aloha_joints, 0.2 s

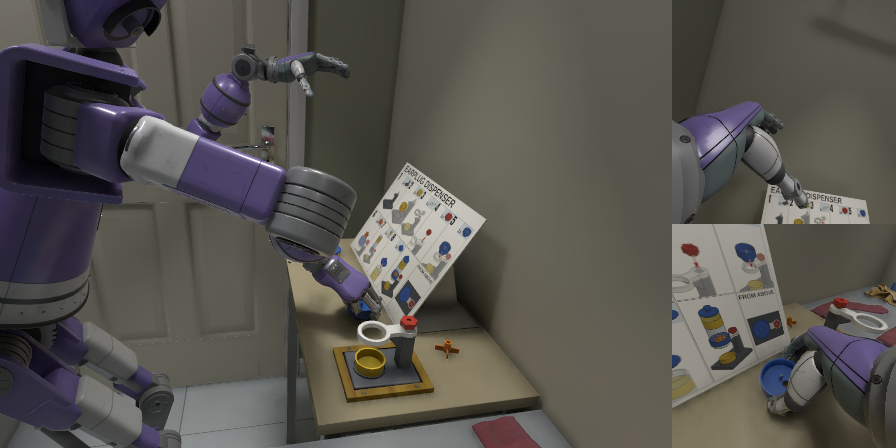R joints 100 42 -116 113 -155 88 -12, 503 -202 30, 43 17 -89, 37 -93 0, 59, tips 15 10 124, 24 83 126, 6 83 126, -10 40 60. L joints 65 37 -6 116 64 -55 47, 563 139 452, 37 -83 -41, -85 -11 -52, 96, tips 15 12 123, 21 -106 124, 4 -106 125, -13 -107 122. Torso joints 448. Base. Camera 102 -815 532, 43 81 -40, 89 -45 6
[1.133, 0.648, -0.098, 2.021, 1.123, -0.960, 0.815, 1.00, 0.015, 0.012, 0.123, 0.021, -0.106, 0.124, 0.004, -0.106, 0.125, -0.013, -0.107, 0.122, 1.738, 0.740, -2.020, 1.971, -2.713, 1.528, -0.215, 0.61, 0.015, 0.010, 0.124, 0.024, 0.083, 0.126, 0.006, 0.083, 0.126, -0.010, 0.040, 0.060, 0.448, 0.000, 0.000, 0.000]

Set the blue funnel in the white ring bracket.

[1.132, 0.648, -0.097, 2.022, 1.123, -0.961, 0.815, 1.00, 0.015, 0.012, 0.123, 0.021, -0.106, 0.124, 0.004, -0.106, 0.125, -0.013, -0.107, 0.122, 1.764, 0.754, -2.001, 2.007, -2.680, 1.564, -0.222, 0.46, 0.015, 0.019, 0.124, 0.023, 0.079, 0.125, 0.006, 0.078, 0.125, -0.010, 0.041, 0.057, 0.448, 0.000, 0.000, 0.000]
